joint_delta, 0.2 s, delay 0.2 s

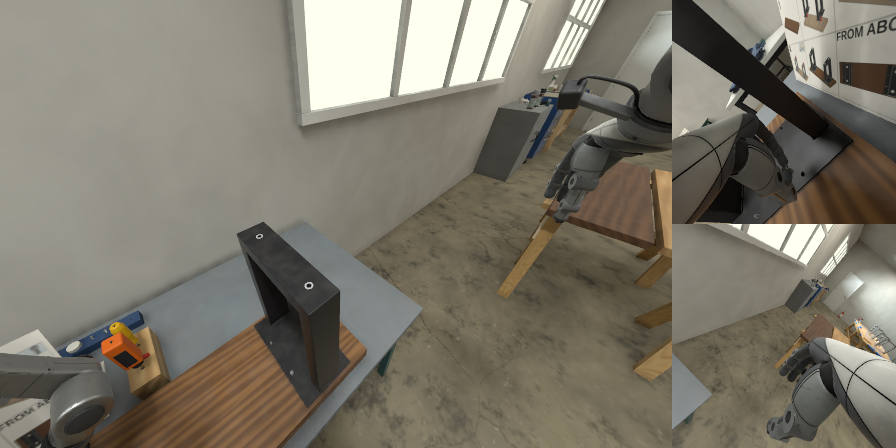R joints 82 100 -44 122 -94 105 -103, 444 -383 1269, 0 0 -100, 78 -62 0, 62, tips 12 12 134, 25 90 135, 6 90 135, -11 91 131. L joints 59 83 -124 106 -108 65 -11, 189 545 748, -21 -8 -97, 61 -79 -7, 0, tips 18 -38 122, 19 -61 124, 7 -48 72, -11 -45 64. Torso joints 753. Base. Head -2 37. Camera 140 -3 1465, 79 -3 -61, -4 -100 0

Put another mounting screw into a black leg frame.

Rt500500500i500500500m500500500r500500500 L483477505472505487498500t499497499i501504498m499500501r500500500 B500500500
